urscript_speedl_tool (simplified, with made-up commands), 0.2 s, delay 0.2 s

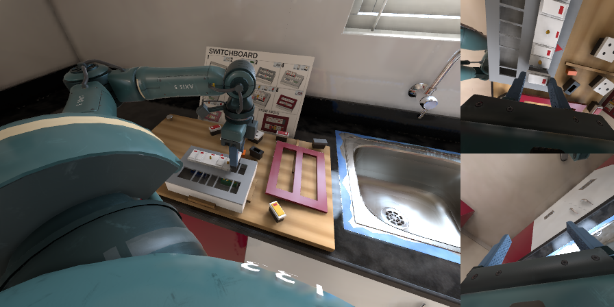R 635 169 -241, 0 100 0, -68 0 74, 110. L 18 357 371, -1 100 -1, 34 1 94, 44. Base. Head 47 43. Camera 470, 0 69 73, 100 0 0

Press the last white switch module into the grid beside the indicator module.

right: speedl(in_tool([0.000, 0.000, 0.000, 0.00, 0.00, 0.00]), a=5)
right: rq_move(0)
left: speedl(in_tool([0.000, 0.000, 0.054, -0.05, -0.02, 0.00]), a=5)
left: rq_move(178)
set_base([0.000, 0.000, 0.00])
set_head([0.00, 0.00])
